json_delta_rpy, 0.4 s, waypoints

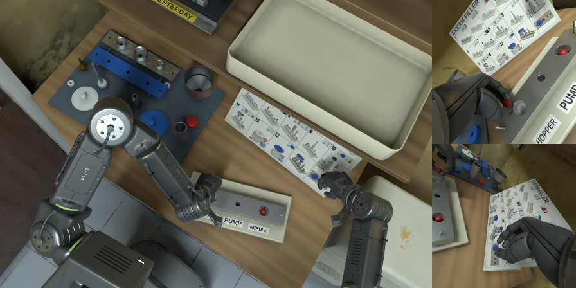R 600 -262 172, 0 1 -100, 51 86 0, 8, tips 12 29 104, 20 50 105, 5 50 105, -8 34 56, -18 32 50. L 416 -2 92, 0 1 -100, -99 -14 0, 12, tips 13 -26 104, 20 -50 105, 5 -51 105, -8 -35 47, -18 -35 43. Base. Camera 182 -125 1251, 29 17 -94, 60 -79 5

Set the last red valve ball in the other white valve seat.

{"right": {"position": {"x": 0.4, "y": 1.1, "z": -0.1}, "thumb": {"thumb_x": -0.2, "thumb_y": 0.0, "thumb_z": 0.2}, "index": {"index_x": 0.2, "index_y": -0.5, "index_z": 0.1}, "middle": {"middle_x": 0.8, "middle_y": -0.6, "middle_z": 0.2}, "ring": {"ring_x": -0.1, "ring_y": 0.7, "ring_z": -0.2}, "little": {"little_x": 0.3, "little_y": 0.0, "little_z": 0.6}}, "left": {"position": {"x": -4.5, "y": -9.8, "z": -22.6}, "rotation": {"roll": -0.4, "pitch": 0.1, "yaw": -0.2}, "grip": 0.00, "thumb": {"thumb_x": 0.0, "thumb_y": -6.0, "thumb_z": -1.0}, "index": {"index_x": 0.0, "index_y": 2.0, "index_z": -1.0}, "middle": {"middle_x": 0.0, "middle_y": 4.0, "middle_z": -2.0}, "ring": {"ring_x": -1.0, "ring_y": -1.0, "ring_z": -1.0}, "little": {"little_x": 0.5, "little_y": 0.8, "little_z": 0.5}}}
